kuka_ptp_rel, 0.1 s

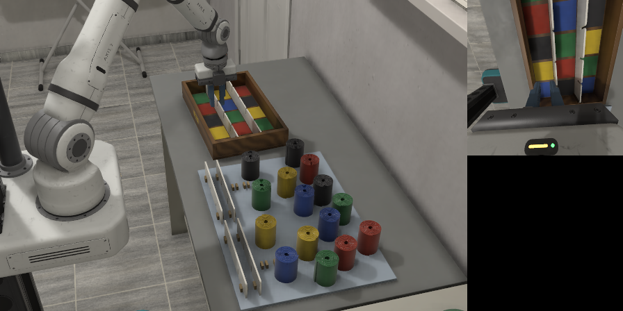R joints -41 38 101 0 40 129, 475 361 902, 1 0 -100, 100 4 1, 18. Torso joints 521. Base. Camera 178 -1071 1804, 19 78 -60, 97 -24 -1

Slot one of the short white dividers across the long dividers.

PTP_REL {A1 1.90, A2 -1.58, A3 3.45, A4 0.33, A5 -1.81, A6 -1.91}
